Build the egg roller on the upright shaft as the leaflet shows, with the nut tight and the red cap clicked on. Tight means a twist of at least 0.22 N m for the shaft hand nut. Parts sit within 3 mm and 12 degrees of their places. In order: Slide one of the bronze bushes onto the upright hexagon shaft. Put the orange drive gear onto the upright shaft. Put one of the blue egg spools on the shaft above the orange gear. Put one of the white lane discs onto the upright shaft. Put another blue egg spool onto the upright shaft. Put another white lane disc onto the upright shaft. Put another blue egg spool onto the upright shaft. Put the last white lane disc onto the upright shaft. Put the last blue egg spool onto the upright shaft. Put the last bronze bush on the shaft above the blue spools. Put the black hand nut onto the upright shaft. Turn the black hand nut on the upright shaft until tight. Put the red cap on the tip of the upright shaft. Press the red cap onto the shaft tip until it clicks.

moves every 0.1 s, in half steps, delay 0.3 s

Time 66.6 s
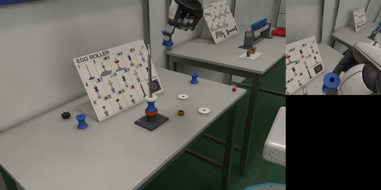C527 R523557494461591513530499595011t522543676i522586678m509564589r486561579l469559573e646501450

hold
hold
hold
R473498510500502500500
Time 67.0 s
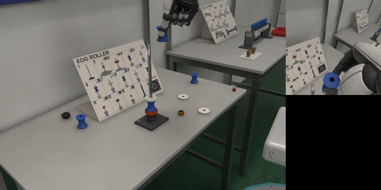C527 R520553491460591512529500596011t522543676i522587678m509564589r486561579l469559573e643501450

R445498518500506500500
R441504518500506500500
R455506515500506502500
R475506508
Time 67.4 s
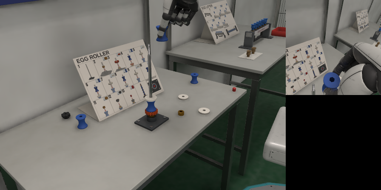C527 R517553492460591512529500596011t522543676i522587678m509564589r486561579l469559573e641501450

R490510503
R500512502
R504518500
R504524500
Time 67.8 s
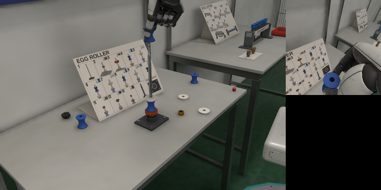C527 R507555495461591513533500594011t522543676i522587678m509564589r486561579l469559573e629503451

R502530500
R502530500
R504532500
R504530500
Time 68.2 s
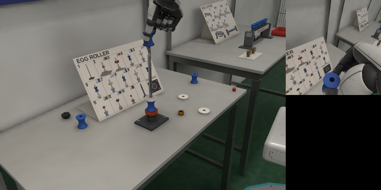C527 R506559495460591514533500594011t522543676i522587678m509564589r486561579l469559573e629503451

R502532502
R502544502
R502558500
R502574500
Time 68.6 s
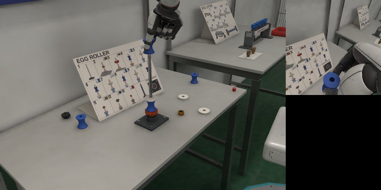C527 R506567495460591514533500594011t522543676i522587678m509564589r486561579l469559573e629503451

R502586500
R502594500
R502592500
R502586500
